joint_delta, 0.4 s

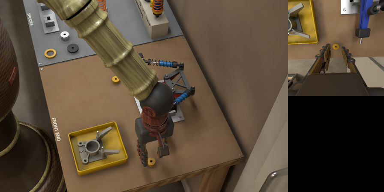R joints 19 43 28 65 1 44 -136, 694 -223 59, 0 1 -100, 89 45 0, 37. Torso joints 341. Camera 738 -822 1191, -7 57 -82, 99 15 2

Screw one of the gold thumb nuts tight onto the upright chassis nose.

R500506504498498488502500
